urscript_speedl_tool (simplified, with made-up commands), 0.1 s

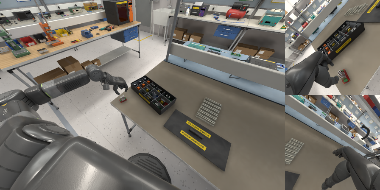R 540 249 105, 0 100 0, 79 0 62, 96, tips 15 -12 123, 21 106 124, 4 106 125, -13 107 122, -28 104 102. L -142 485 439, 2 100 2, -85 2 -52, 23, tips 15 -21 124, 15 -73 126, 7 -43 74, -10 -40 66, -21 -40 60. Base. Head 23 49. Camera 1423, 0 76 65, 100 1 0

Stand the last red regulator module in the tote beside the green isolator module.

right: speedl(in_tool([0.000, 0.000, 0.000, 0.00, 0.00, 0.00]), a=5)
right: rq_move(0)
right: set_thumb([0.000, 0.000, 0.000])
right: set_index([0.000, 0.000, 0.000])
right: set_middle([0.000, 0.000, 0.000])
right: set_ring([0.000, 0.000, 0.000])
right: set_little([0.000, 0.000, 0.000])
left: speedl(in_tool([0.000, 0.016, 0.043, 0.00, 0.00, 0.00]), a=5)
left: rq_move(195)
left: set_thumb([0.000, 0.000, 0.000])
left: set_index([0.000, 0.000, 0.000])
left: set_middle([0.000, 0.000, 0.000])
left: set_ring([0.000, 0.000, 0.000])
left: set_little([0.000, 0.000, 0.000])
set_base([0.000, 0.000, 0.00])
set_head([0.00, 0.00])
